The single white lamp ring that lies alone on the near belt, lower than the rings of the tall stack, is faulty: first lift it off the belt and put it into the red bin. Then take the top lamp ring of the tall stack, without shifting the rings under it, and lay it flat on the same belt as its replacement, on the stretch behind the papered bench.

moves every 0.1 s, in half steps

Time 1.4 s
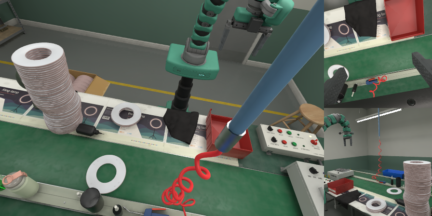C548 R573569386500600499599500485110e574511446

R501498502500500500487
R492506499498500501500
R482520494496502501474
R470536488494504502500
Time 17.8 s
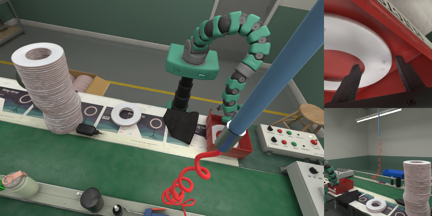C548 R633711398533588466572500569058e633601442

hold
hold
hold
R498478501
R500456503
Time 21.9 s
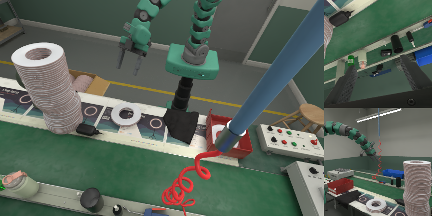C548 R468608396473581447589500455072e536532455

R390468526494512505500e427500520
R392470528494514505500
R393470529494514505500
R391470531494512505500
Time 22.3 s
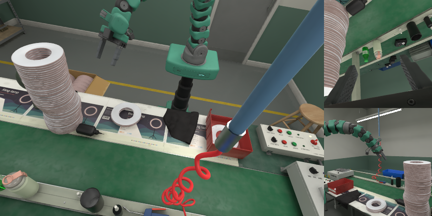C548 R445602402466578447585501447072e520532459

R391470531495512504500
R393474532494512502500
R395472533494512505500
R397476534494512505500
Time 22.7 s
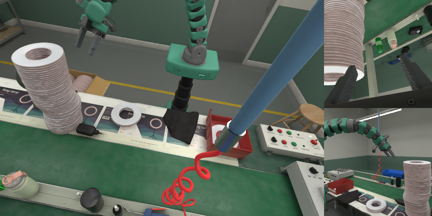C548 R425597408461576448580500441072e503534466

R409478530495512504500
R422480524494510502500
R440486518495506504500
R459488513497504503500
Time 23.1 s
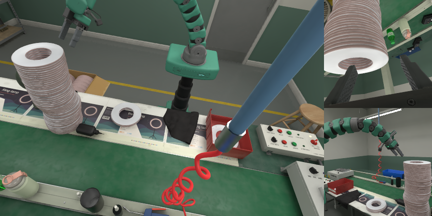C548 R405593416456574449575500434072e490538473

R479492506
hold
hold
hold
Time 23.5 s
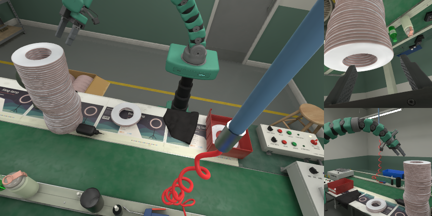C548 R403593416455573449575500434072e487539474

hold
hold
R502498499
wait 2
R500496500
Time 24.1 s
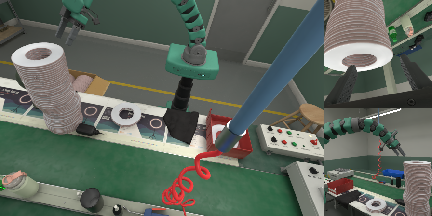C548 R403593416455573449575500434072e488539474

hold
hold
R489502486
R475508466
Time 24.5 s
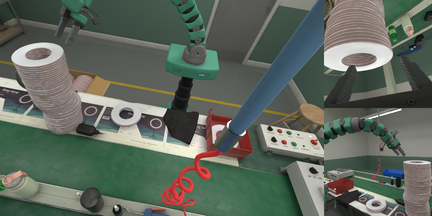C548 R402592415455573449575500434072e487540474

R463514445
R460516434e439558475
R456518433e440558463
R458522438e448558457
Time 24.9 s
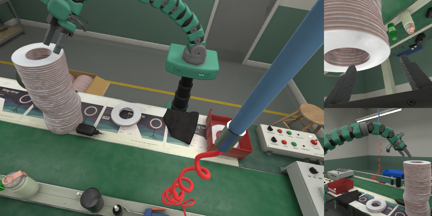C548 R394596402455574449575500434072e474551468

R469530455
R482538474
R492530486
R497526497
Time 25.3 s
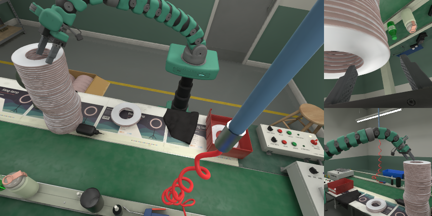C548 R389603396455573449575500434072e468560463

R500514500
hold
hold
R500498503
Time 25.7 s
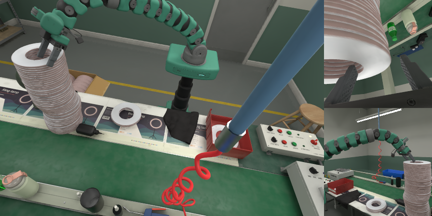C548 R389605395455573449575500434072e468561463

hold
R498500501
R498502501500500500465
hold
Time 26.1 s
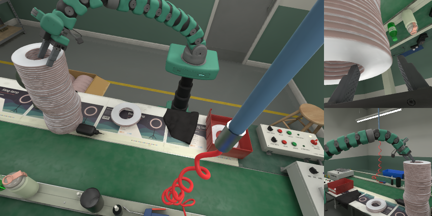C548 R388606396455573449575500433050e468561463

hold
hold
R500494500
R500480500
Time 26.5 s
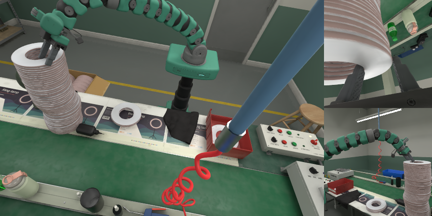C548 R388606395455573449575500433048e468561463

R502464499
R514452489
R531452475
R552468456501498502500
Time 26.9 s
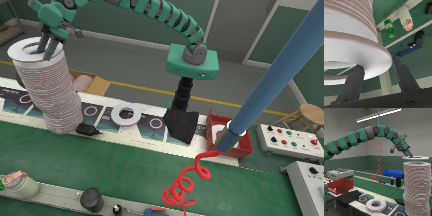C548 R393597392455573449575500434048e470558461

R568488441500496500500
R579500429500496500500
R584498425500496500500
R585500427500496500500e556490458
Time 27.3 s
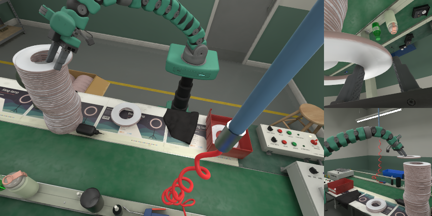C548 R409597376457573448577500436048e481552452

R581498428500494500500e552492459
R583498428500494500500e552494456
R584502425500496500500e551500454
R583510428500496500500
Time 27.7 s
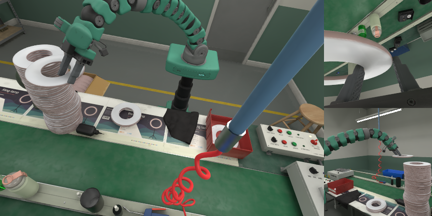C548 R426598360458573446579500438048e492551443

R579518432500494500500
R577532433500494500500
R571544435500496500500
R568558441500496500500
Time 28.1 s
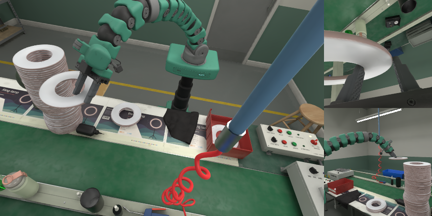C548 R442606346460573445581500441048e502554433

R561570446500494500500
R552580456498494501500
R542586463498496501500
R536594471500496500500e514554473
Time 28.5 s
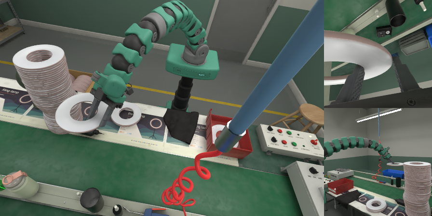C548 R453625336462573444583500444048e508563425

R527596476500496500500e507558477
R525602480500494500500e504562479
R527602479e502566478
R523602481500496500500e502564478
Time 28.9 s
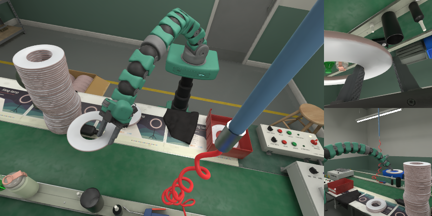C548 R458647331464574443585500447048e509576420

R526598482498494501500e500564474
R526604482
R523604481500496500500
R523602481500496500500
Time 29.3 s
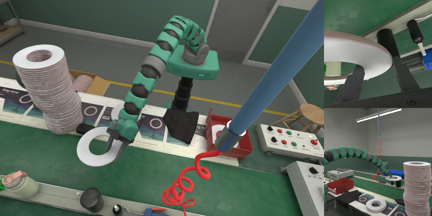C548 R463669326466574441586500450048e509590414

R520602484498496501500
R519600485498496501500
R514600492
R507588497
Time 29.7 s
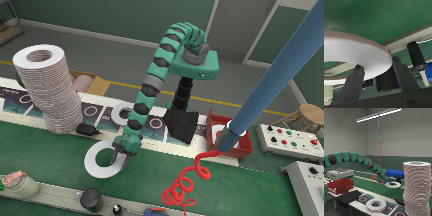C548 R467691323468573440588500452048e508605408

R506576501
R501558502
R500538503
R500518503
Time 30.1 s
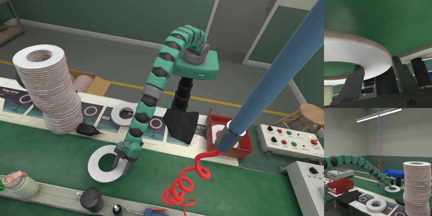C548 R467703323467573440588500452048e508615405

hold
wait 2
R498496501
hold
R498504501
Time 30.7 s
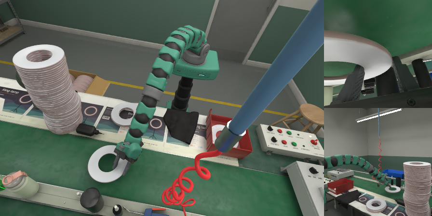C548 R467703323467573440588500452048e508616404

R501518502
R501530502
R500534503
R498530501
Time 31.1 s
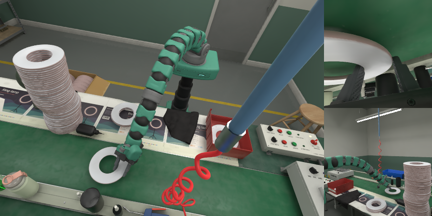C548 R467709323467573440588500452048e508620403

R498520501
R500510500500500500524
hold
R498498501
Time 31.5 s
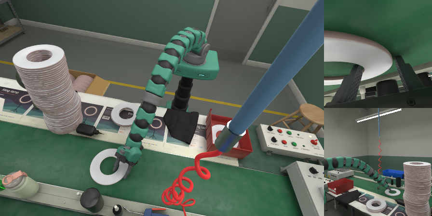C548 R467713323467573441587500452071e508624403

hold
hold
hold
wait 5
R500476503
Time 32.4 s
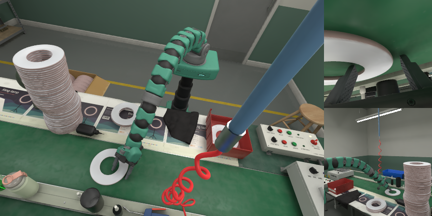C548 R467713323467573441588500452072e508624403

R501454504
R507432515
R514424530
R527424550500500500500e524414530
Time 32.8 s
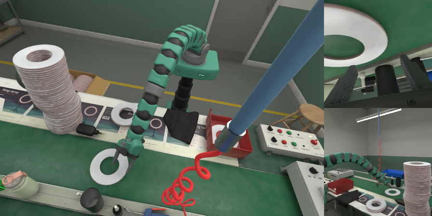C548 R469699327467573440588500452072e510611405

R537434568e542414536
R536440584e554414536
R538442580e557416526
R538448570
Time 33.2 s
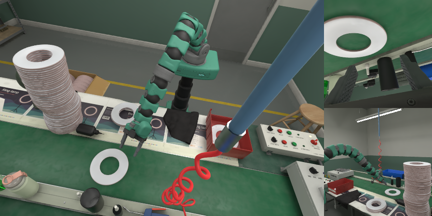C548 R477686343467572439588500452072e521593412

R536452558
R528462544
R519476536
R508486517
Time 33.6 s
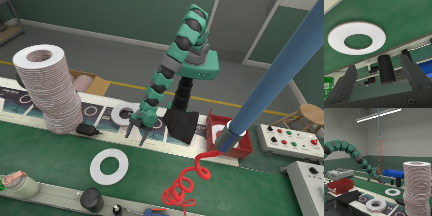C548 R482679351467573440588500452072e529582416

R505496506
hold
R501498502
hold
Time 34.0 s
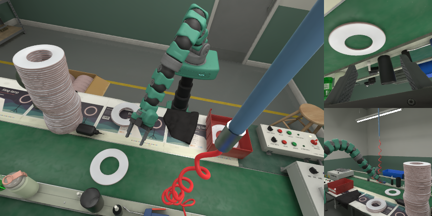C548 R483679352467573440588500452072e529581416

hold
hold
hold
hold
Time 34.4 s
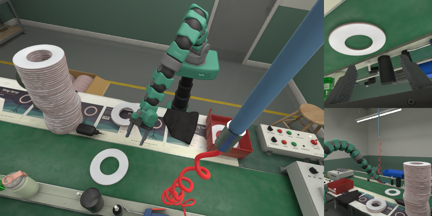C548 R483679352468573440588500452072e529581416

hold
hold
hold
hold
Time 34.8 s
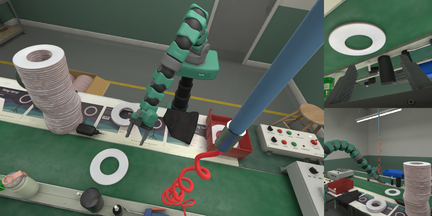C548 R483679352468573440588500452072e529581416

done
